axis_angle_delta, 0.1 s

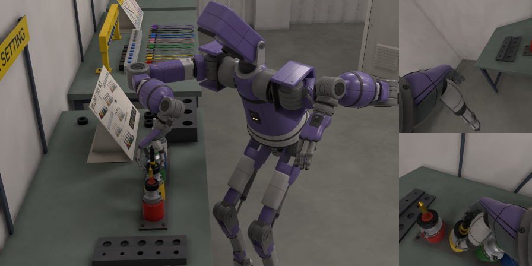R 537 -76 157, 15 35 -92, 65 -74 -17, 48, tips 15 14 124, 24 76 125, 7 78 125, -10 42 56. L 335 429 322, 0 0 -100, -99 -17 0, 96, tips 15 12 123, 21 -106 124, 4 -106 125, -13 -107 122. Base. Camera 1569 1148 1217, -62 -60 -50, -69 73 -1

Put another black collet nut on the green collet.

right position: 0.1 0.0 -0.1; rotation: -0.01 0.02 1.00 20.3; gripper: 5.2; thumb: 0.0 -0.2 0.0; index: 0.0 0.4 0.0; middle: 0.0 0.2 0.0; ring: 0.0 0.0 0.0
left position: 0.0 0.0 0.0
base: 0.0 0.0 0.0
